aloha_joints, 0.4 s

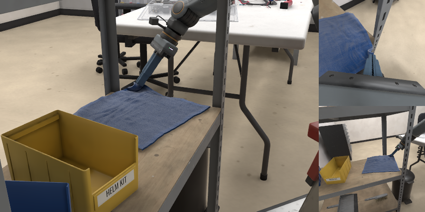R joints -39 17 104 40 38 112, 630 501 598, 9 58 -81, 99 -16 -1, 2. Torso joints 128. Camera -504 954 1039, 83 -38 -40, -42 -91 -1
[-0.681, 0.295, 1.809, 0.693, 0.670, 1.947, 0.01, 0.128]

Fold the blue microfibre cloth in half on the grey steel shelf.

[-0.639, 0.280, 1.722, 0.704, 0.928, 1.719, 0.00, 0.128]
